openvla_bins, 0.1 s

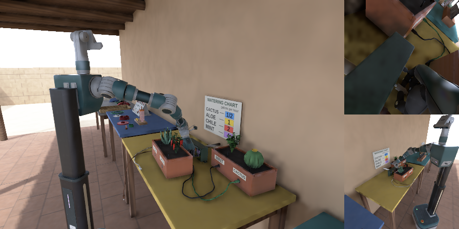R 126 299 1358, -6 90 43, 44 41 -80, 1, tips 18 34 106, 19 57 108, 6 45 63, -11 43 56, -22 42 51. Base. Camera 626, -1 -97 -23

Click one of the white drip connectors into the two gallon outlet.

128 128 128 128 128 128 1 127 129 127 128 128 128 128 128 128 128 128 128 128 128 128 128 128 128
